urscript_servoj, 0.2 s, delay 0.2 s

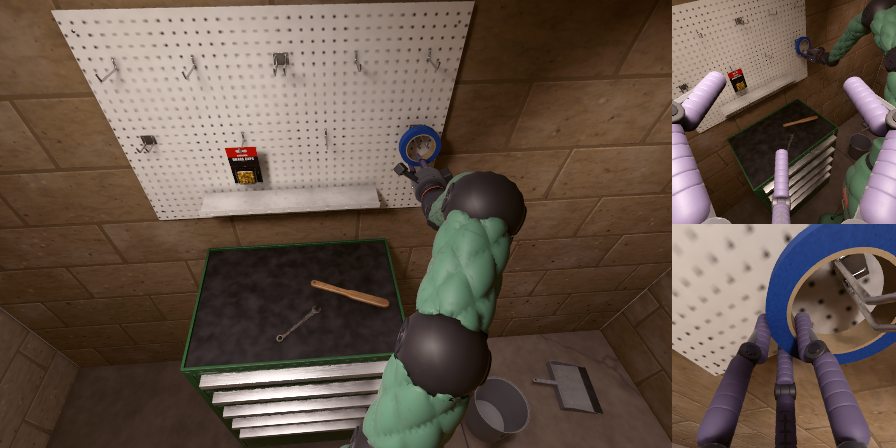R joints 68 13 21 89 -32 -47 103, 382 -835 1387, 70 -71 -12, 8 -9 99, 24. L joints 6 -32 20 110 67 82 101, 321 79 1719, 18 -98 -7, -92 -19 34, 102. Torso joints 514. Camera 25 -65 1986, 45 -53 -72, -76 -65 0
servoj([1.1930, 0.2225, 0.3723, 1.5613, -0.5651, -0.8175, 1.7971]) # right
rq_move(196) # right
servoj([0.0998, -0.5581, 0.3503, 1.9121, 1.1698, 1.4312, 1.7643]) # left
rq_move(0) # left
set_torso([0.514])

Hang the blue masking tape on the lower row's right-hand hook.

servoj([1.1937, 0.2754, 0.3903, 1.5263, -0.5380, -0.8772, 1.7628]) # right
rq_move(255) # right
